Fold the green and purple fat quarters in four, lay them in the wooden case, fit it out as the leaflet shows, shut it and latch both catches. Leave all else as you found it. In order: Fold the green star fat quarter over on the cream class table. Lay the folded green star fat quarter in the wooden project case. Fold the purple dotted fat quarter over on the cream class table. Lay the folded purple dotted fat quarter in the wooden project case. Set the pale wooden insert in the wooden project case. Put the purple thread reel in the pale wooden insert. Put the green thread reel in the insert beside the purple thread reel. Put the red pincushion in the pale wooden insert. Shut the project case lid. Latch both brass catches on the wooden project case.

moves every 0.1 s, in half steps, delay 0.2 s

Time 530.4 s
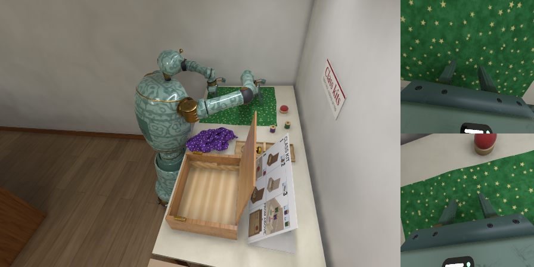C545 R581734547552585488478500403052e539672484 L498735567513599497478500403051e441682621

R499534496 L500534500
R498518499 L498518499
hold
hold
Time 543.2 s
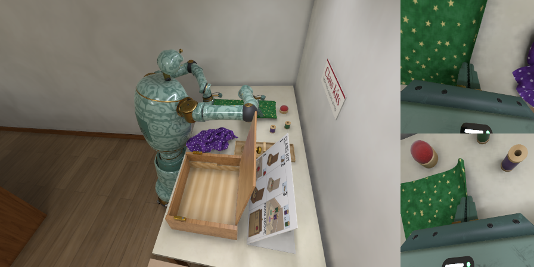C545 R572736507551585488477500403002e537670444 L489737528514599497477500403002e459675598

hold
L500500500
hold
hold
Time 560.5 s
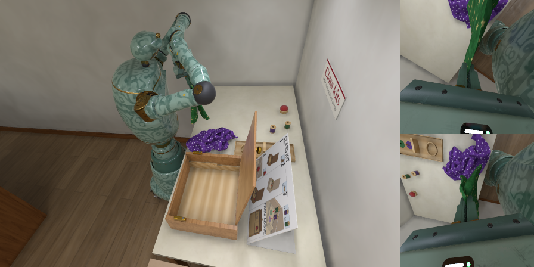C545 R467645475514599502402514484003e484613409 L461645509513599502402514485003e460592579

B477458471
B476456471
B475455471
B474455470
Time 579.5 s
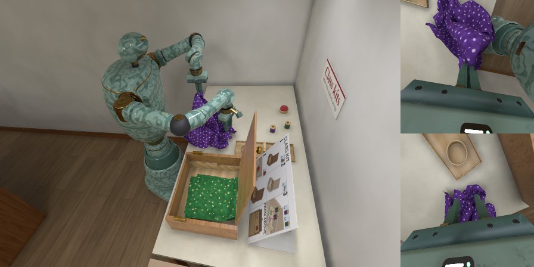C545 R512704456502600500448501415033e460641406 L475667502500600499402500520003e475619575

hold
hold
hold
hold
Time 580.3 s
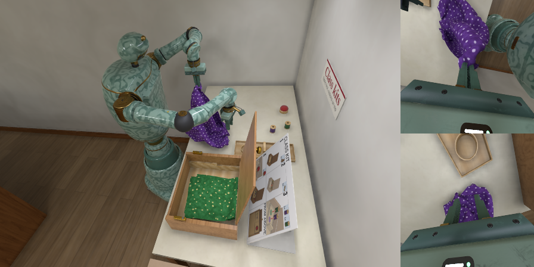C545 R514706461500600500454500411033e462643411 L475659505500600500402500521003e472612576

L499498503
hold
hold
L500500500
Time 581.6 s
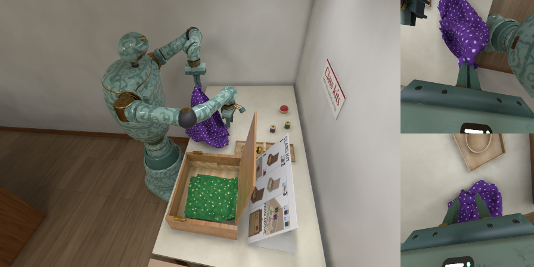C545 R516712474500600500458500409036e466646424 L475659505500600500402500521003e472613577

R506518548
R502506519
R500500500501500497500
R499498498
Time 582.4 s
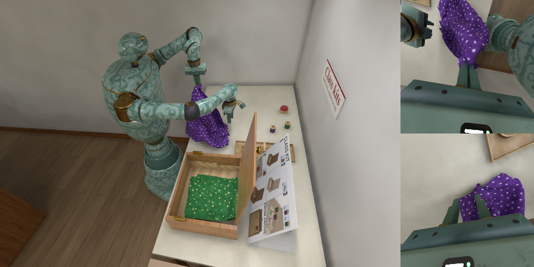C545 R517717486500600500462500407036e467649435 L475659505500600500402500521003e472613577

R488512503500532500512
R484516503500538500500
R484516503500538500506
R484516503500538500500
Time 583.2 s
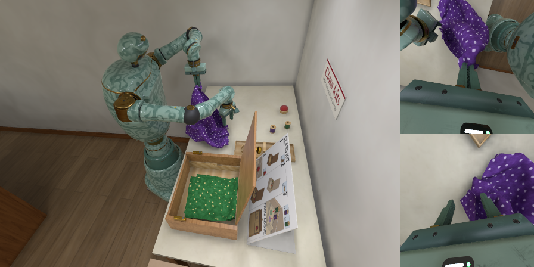C545 R513721487501600500430500429060e466653433 L475659505500600500402500521003e472613577

hold
hold
hold
R496504502500500500489
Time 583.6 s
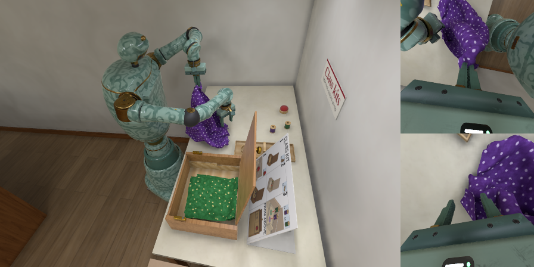C545 R511723487500600500419500441060e466655432 L475659505500600500402500521003e472613577

R495508502500500500479
R495512502
R496512502500500500496
R496514502
R496516502
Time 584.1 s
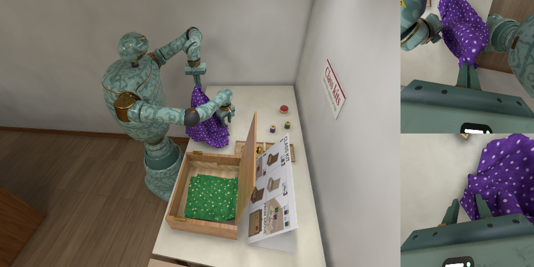C545 R510725488500600500419500441039e466656432 L475659505500600500402500521003e472613577

R496520502
R497520499
R499520498
R500520500500500500488
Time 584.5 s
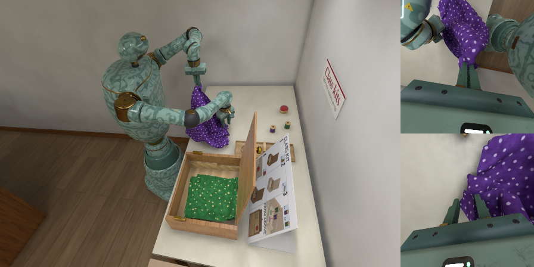C545 R510729488500600500419500441035e465659433 L475659505500600500402500521003e472613577

R498514501
R497504499500500500478
R497498497
R497498497500500500489
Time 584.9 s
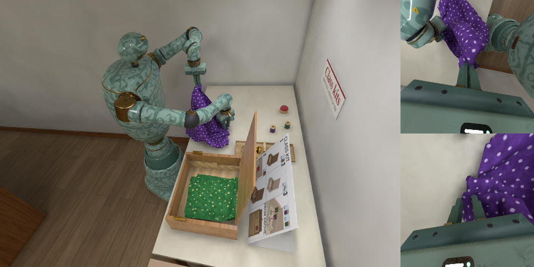C545 R510733488500600500419500441012e465661433 L475659505500600500402500521003e472613577

hold
R497498499
hold
hold
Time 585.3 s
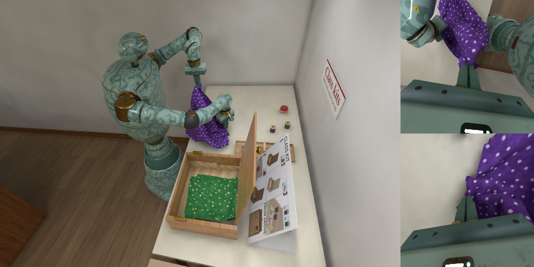C545 R509733487500600500419500441002e465661433 L475659505500600500402500521003e472613577

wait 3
R498500501
hold
hold
R498498501
hold
R500492500 L498498501
R500462500 L498488501
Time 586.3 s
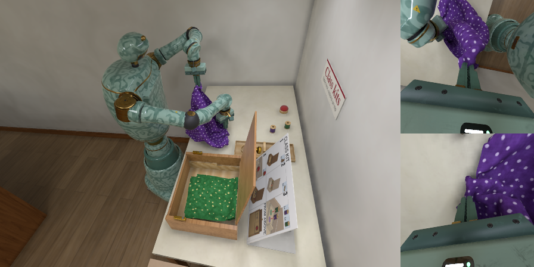C545 R509733487500600500419500441002e465661433 L475659505500600500402500521003e472613577

R498428501 L498478501
R492410497499502498500 L496474502
R486410493499504498500 L495474504
R477410488501508497500 L494472507499500498500
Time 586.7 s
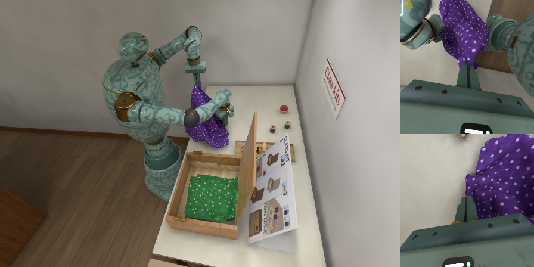C545 R509721487501600500419501442002e466654429 L475656505500600500402500521003e471610577

R470412481501512497500 L494474511498500496500
R457414473501516497500 L492474517499500494500
R449416468500520496500 L491474519499500492500
R443416464501522493500 L492474521499500492500
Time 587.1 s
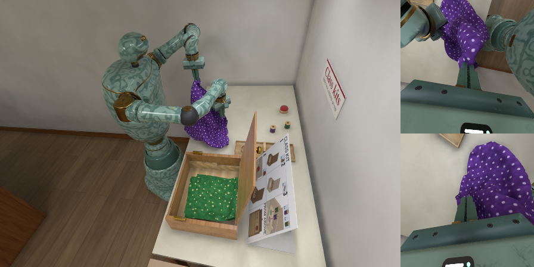C545 R503702483504600501414504448002e465643420 L474650508503600499402503521003e469606579

R440416463501524493500 L490474522499500492500
R437418462502524495500 L490472522499500492500
R438418464500524496500 L490472522499500494500
R439418461499524494500 L490472522499500494500
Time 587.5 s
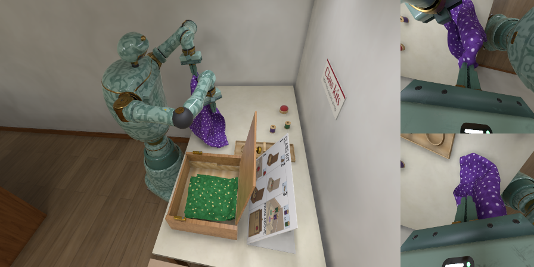C545 R492687477510600501408509461002e462637410 L472646512509600498403509521003e467604583

R439416461501524493500 L488474523499500492500
R437418462501524493500 L488474523499500492500
R437416462501524493500 L491474524499500492500
R440418463502524495500 L491472524499498492500
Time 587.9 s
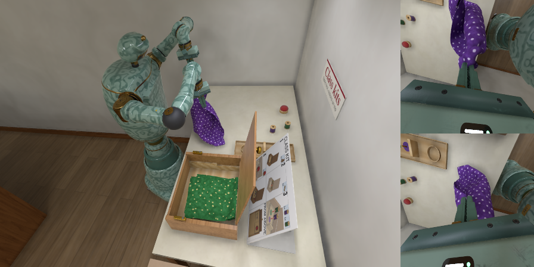C545 R478667468516599500403516480002e454625398 L470639517515599497403515521003e462600590

R440416463502524495500 L490472522499498492500
R437416462501524493500 L490472522499500492500
R437418462501524493500 L490474522499500492500e485494520
R437416462501524493500 L491474524499500492500
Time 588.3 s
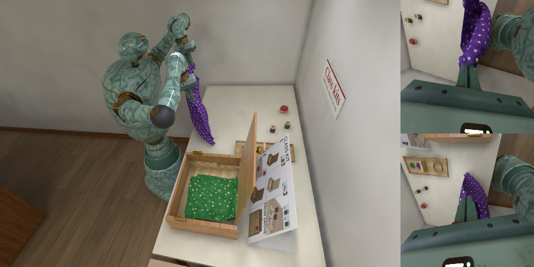C545 R466650460522598498403522497002e445616392 L468634522521598495404521520003e457597594

R439418461499524494500 L491474524499500492500
R439416461501524493500 L490472522499500492500e467482525
R441422465501522493500 L489474520499500492500e458474525
R462450478501514497500 L492484512e470480516
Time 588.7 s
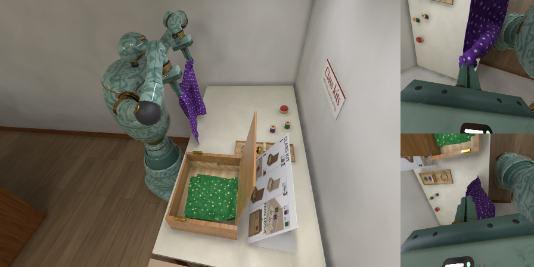C545 R454634453527596495404527512002e438608388 L467629526526596494406526520003e454596598

R485480491
L503500501
R503500501500502500500
hold
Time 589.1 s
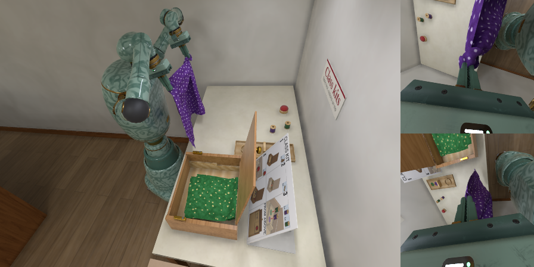C545 R448626449528596494406529520002e430602386 L466626528528596494406529520003e449592601

hold
hold
hold
R502500499
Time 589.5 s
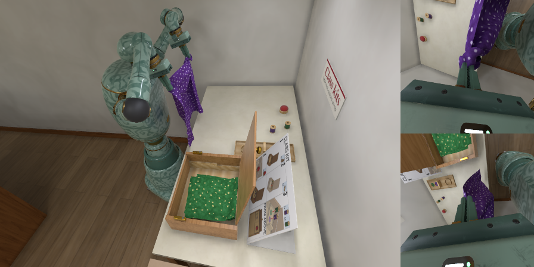C545 R448626449529596494407529520002e430602386 L465626528528596494406529520003e449592601

hold
hold
hold
hold
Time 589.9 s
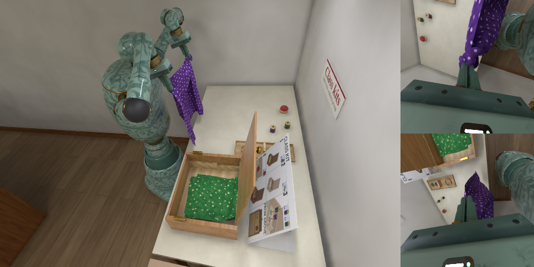C545 R448626449529596494407529520002e430602386 L466626528528596494406529520003e449592601

L498500501499500498509
L499498503
L502498510500500500509
L504498518e485498515
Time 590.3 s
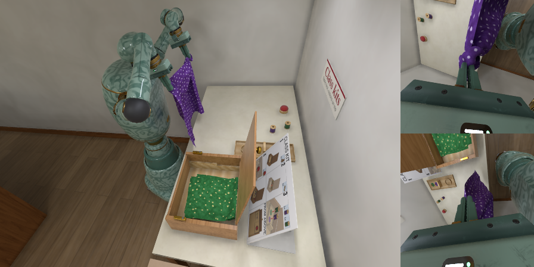C545 R448626449529596494407529520002e430602386 L465626528529596493407530520004e449592602

R500500500 L503500523e478496520
L504500524e477498521
L503500523e480500520
L503498523e482502519
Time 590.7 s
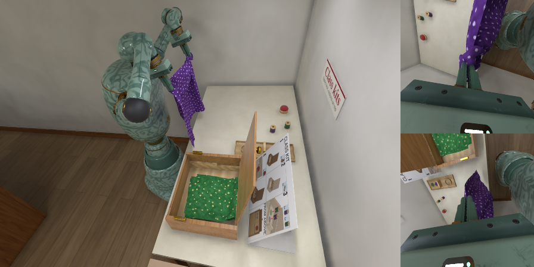C545 R448626449529596494407529520002e430602386 L466626533528596493407529520005e445592606

R500498500 L504498524e482502519
L504500524e481502517
L504500524e479500518
L503500523e481502517
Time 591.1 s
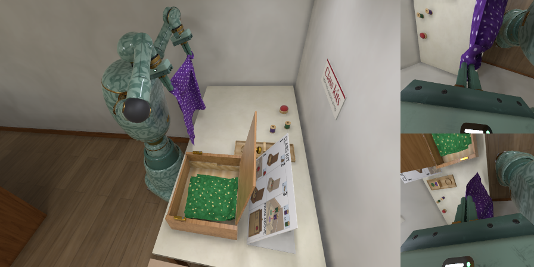C545 R449626449529596494407529520002e430602386 L468626537528596493407529520005e441593610

L502498514
L501498506502498499497
hold
hold
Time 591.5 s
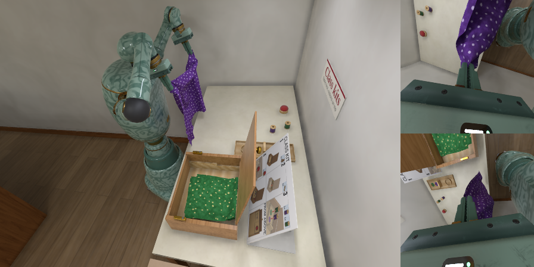C545 R448626449529596494407529520002e430602386 L468626541529596493406529520002e439593612

hold
hold
L500500500500500500509
L502500510500500500490
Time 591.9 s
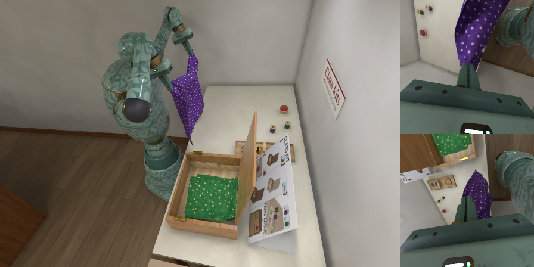C545 R448626449529596494407529520002e430602386 L468626541529596494406529520002e438593612

L506500528e478506520
L508498542e465508531
L508498547e464510531
L509498546e469512529
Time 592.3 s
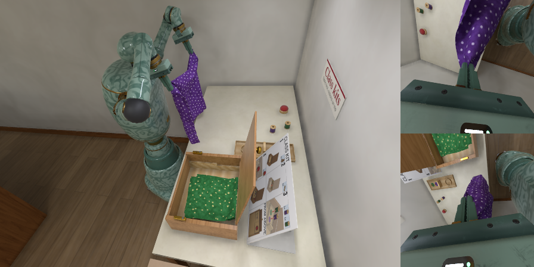C545 R449626449529596494407529520002e430602386 L469626544529596494406529520002e437594614

L509498546e470512526
L507500536e476510519
hold
hold
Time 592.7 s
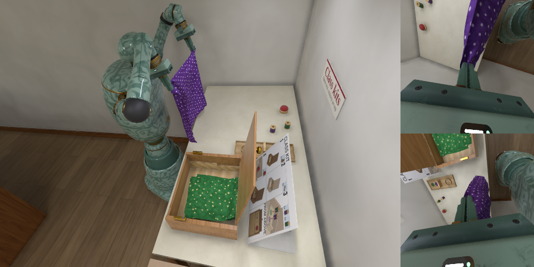C545 R449626449529596494407529520002e430602386 L471626555528596493406529520002e429597621

hold
hold
hold
hold
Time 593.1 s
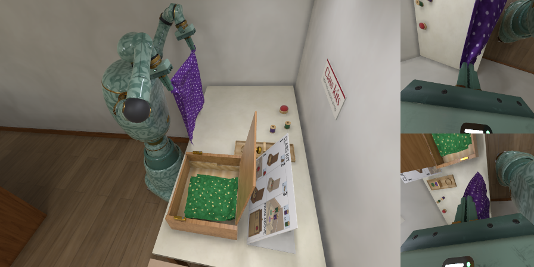C545 R449626449529596494407529520002e430602386 L471626555529596494406529520002e428597621

hold
hold
hold
hold
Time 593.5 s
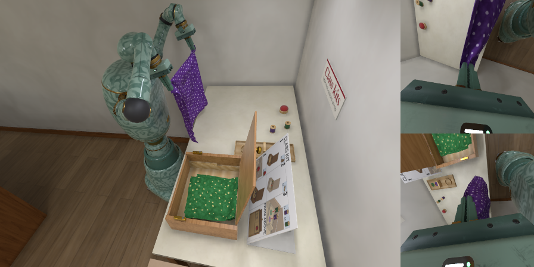C545 R449626449529596494407529520002e430602386 L471626555529596494406529520002e428597621

hold
hold
hold
hold
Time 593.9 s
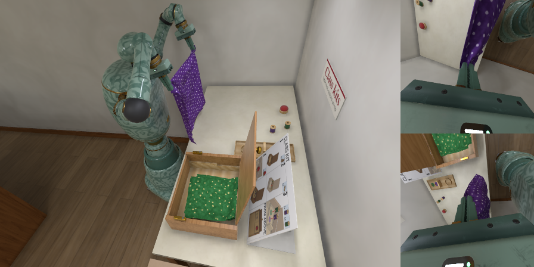C545 R449626449529596494407529520002e430602386 L471626555529596494406529520002e428597621

hold
hold
hold
hold
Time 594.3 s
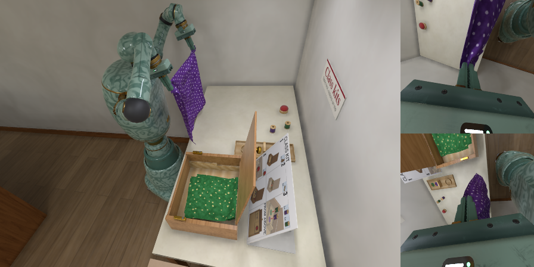C545 R449626449529596494407529520002e430602386 L471626555529596494406529520002e428597621

hold
hold
hold
hold
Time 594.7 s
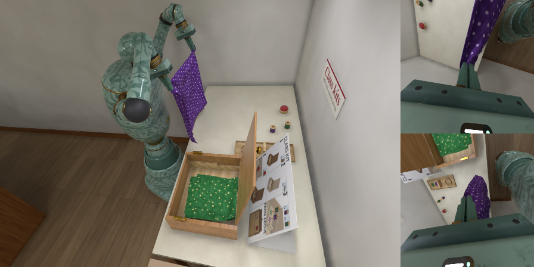C545 R449626449529596494407529520002e430602386 L471626555529596494406529520002e428597621

hold
hold
hold
hold
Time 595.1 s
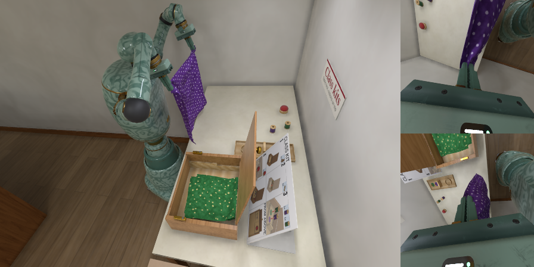C545 R449626449529596494407529520002e430602386 L471626555529596494406529520002e428597621

hold
hold
hold
hold
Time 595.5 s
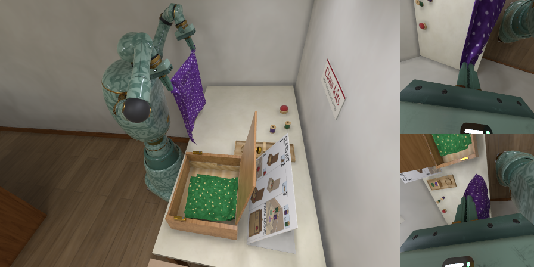C545 R449626449529596494407529520002e430602386 L471626555529596494406529520002e428597621

hold
R525526493 L526524495e530518498
R552552488501500502500 L552552490501500502500e552530494
R572564484 L572564486
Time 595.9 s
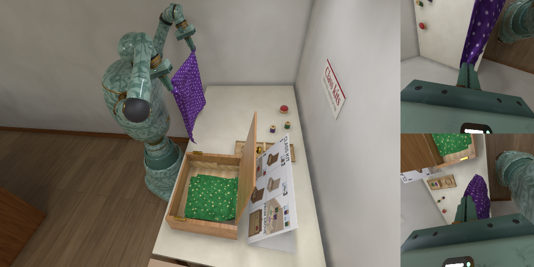C545 R450628449529596494407529520002e430603385 L473628555529596494407529520002e431598621

R576560484 L576562484
R576558484498500496500 L576560484500500496500
R580560484 L579558485
R585562484500502496500 L586560486498500495500
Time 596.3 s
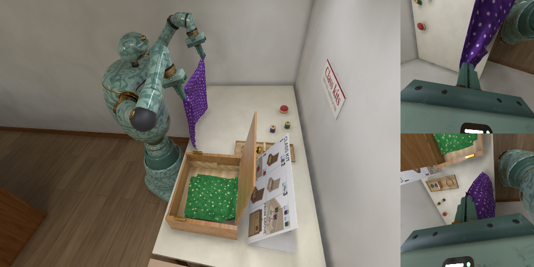C545 R463639446527596494406528520002e433610383 L486640552527596494406528520002e439603619

R588564485500500496500 L590564486
R588566487499500494500 L589566489500500496500
R587566488 L589566489499500494500
R586566491500500496500 L590566491
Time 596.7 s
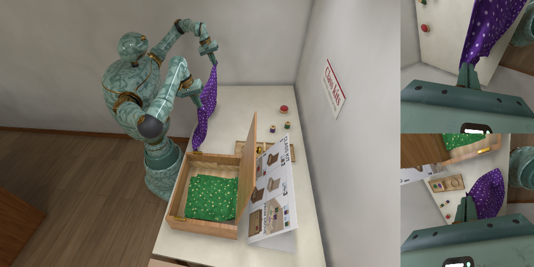C545 R481653443529595493407530520002e437619382 L504653549529596493407530520002e450609615

R586568493500500496500 L589568494499500494500e541536469
R585568495499500494500 L588568496
R582568497499500494500 L585566495499500494500
R577568497499500494500 L582568499
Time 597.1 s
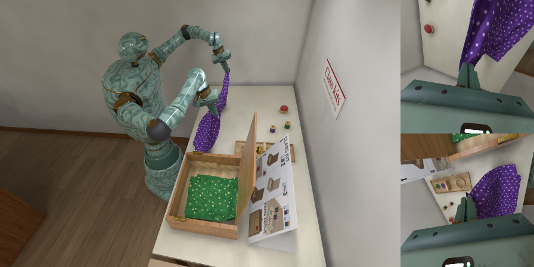C545 R501669441531595493407532520002e444630386 L525669547531595493407532520002e462619606

R574572500 L579570500499500494500
R571572503499500494500 L578570503499500494500
R566570506 L572570505499500494500
R561568510499500494500 L568568511499500494500
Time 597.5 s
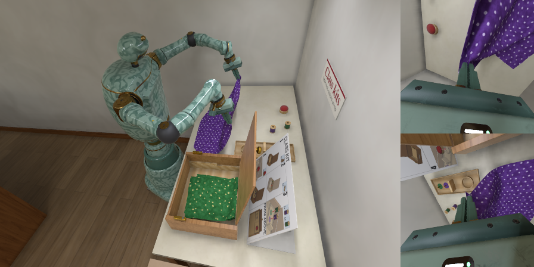C545 R517684441534594493408535519002e450639392 L542684547534594493408534520002e469629598

R558564514 L566564517499498494500
R552560523 L565560524
R543552529 L558550527
R526532519 L535530520
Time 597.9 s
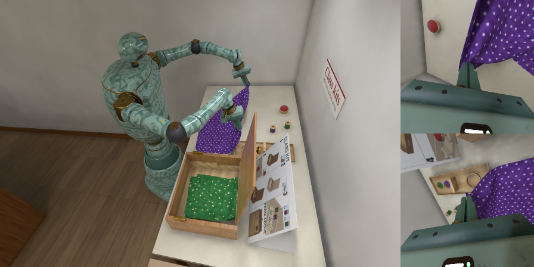C545 R528696444536593492409536519002e454645398 L554697549535593492409536519002e473637592

hold
R500498500
hold
hold
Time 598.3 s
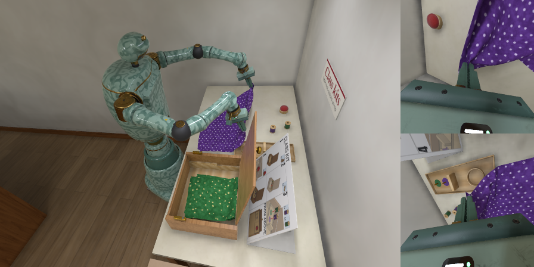C545 R533702447536593492409537519002e458649404 L560702552536593492409537519002e475643586

hold
hold
hold
R504478494498502496500 L501482497499500498500
R509456490 L503468492498500496500e497478503
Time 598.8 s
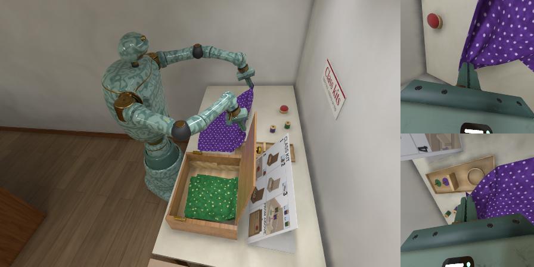C545 R533702447536593492409537519002e458649404 L560702552536593492409537519002e475643586

R510446487500500496500 L503460488499500494500
R509448485500500496500 L503460488499500494500
R511448484499500494500 L504460489500500496500
R511446486498500495500 L504462489498500496500
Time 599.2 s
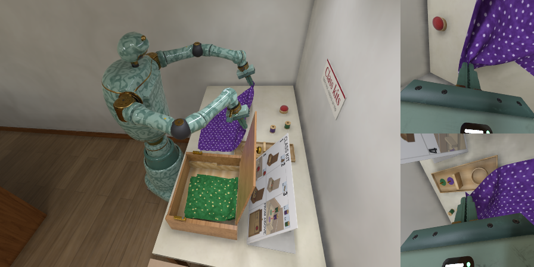C545 R535694445539592492410540519002e458644403 L561696550539592492410540519002e475639587

R510446487498500495500 L503462488498500495500
R508450488 L502464490
R505468491 L502476495501500497500
R503488497499500498500
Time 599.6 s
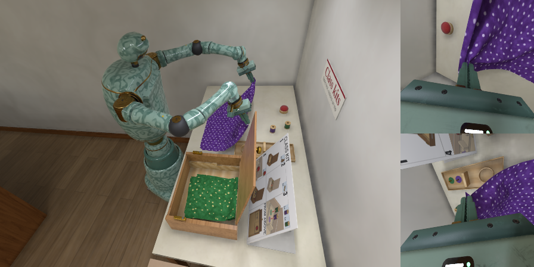C545 R537683442542590491412543519002e458639402 L562688548542590491412543519002e475635586

hold
hold
hold
hold
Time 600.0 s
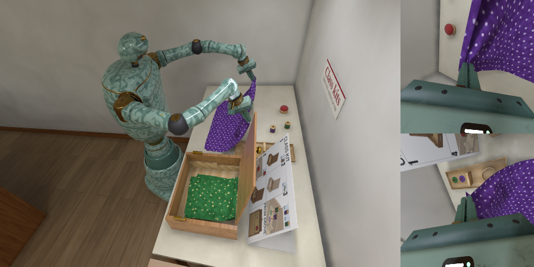C545 R538680442543590490412544519002e458638402 L562686547543590491412544519002e475635586

hold
hold
hold
hold
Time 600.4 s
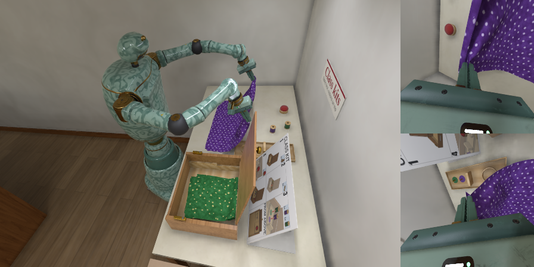C545 R538680442543590490412544519002e458638402 L562686547543590491412544519002e475635586

hold
hold
R491534510504500509500 L495524513501500508500
R482568523506500519500 L491548524504500518500
R475580527505500522500 L483558527505500522500
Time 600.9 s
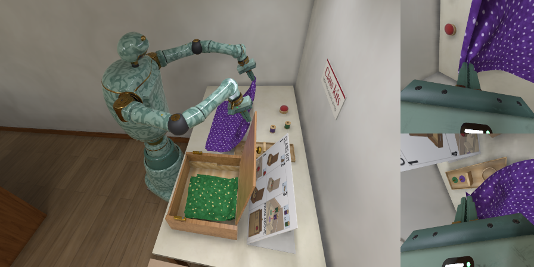C545 R537683442540591491411541519002e458639403 L562688548541591491411542519002e475636585

R464572527504500520500 L474552525504498520500
R449562523504500518500 L458546523505498517500
R435554522503500516500e493516490 L447542523505500515500
R426544520502500514500e486516478 L435540522505500515500e484502544
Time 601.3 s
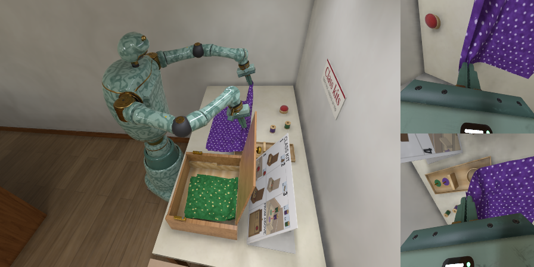C545 R530699448526596494406527520002e459646405 L557699553527596494406528520002e475641585

R417540519503500512500e482520473 L426540520502500514500e478500555
R414538518503500512500 L422536517501500513500e478502554
R412538519503500512500 L422538517501500513500e474504551
R416540517503500512500 L425540518503500512500
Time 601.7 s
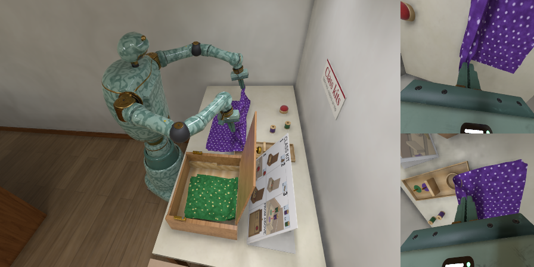C545 R513708452518598496404519521002e455650400 L542708557518598496404519521002e471641596

R421542515503500512500 L430542515503500512500
R428546514501500513500 L432546515503500512500
R431548513501500513500 L436548513502500510500
R434548514502500510500 L438548514502500510500
